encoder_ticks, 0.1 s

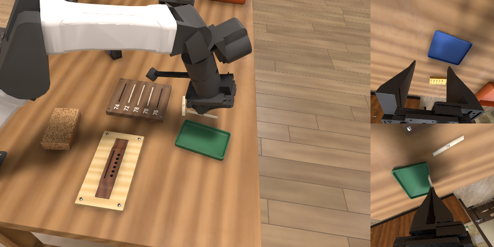R joints 23 45 54 58 91 34, 528 -78 69, 35 14 -93, 16 97 20, 2. L joints 2 24 78 77 91 -1, 400 293 111, 2 2 -100, 4 100 2, 75. Camera 488 -528 563, 1 64 -77, 100 7 7
2308,2563,2665,2713,3078,2435,2,2070,2316,2935,2925,3087,2042,75

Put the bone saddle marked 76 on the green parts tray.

2290,2587,2644,2718,3083,2468,0,2070,2316,2935,2925,3087,2042,75
